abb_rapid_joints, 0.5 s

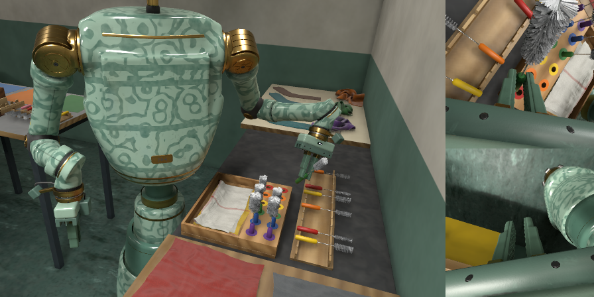R joints -19 20 -13 134 147 123 75, 247 -237 46, 13 -1 -99, -99 9 -13, 15. L joints -36 19 55 123 115 -120 12, 179 445 127, 32 -38 -87, -16 -92 35, 13. Torso joints 405. Base. Camera 987 -77 646, -86 26 -43, 27 96 5
T_ROB_R: MoveAbsJ [-19.2,19.9,-12.6,133.9,146.7,122.8,75.2], vmax, fine, tool0;
T_ROB_R: g_MoveTo 14.9;
T_ROB_L: MoveAbsJ [-36.0,19.4,55.0,122.7,114.6,-120.2,12.2], vmax, fine, tool0;
T_ROB_L: g_MoveTo 12.8;
Set_torso [404.5];
Set_base [0.0,0.0,0.0];

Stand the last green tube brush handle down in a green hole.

T_ROB_R: MoveAbsJ [-19.3,19.8,-12.6,133.7,146.8,122.5,75.2], vmax, fine, tool0;
T_ROB_L: MoveAbsJ [-29.3,9.0,53.7,126.1,113.6,-119.8,-6.7], vmax, fine, tool0;
T_ROB_L: g_MoveTo 9.1;
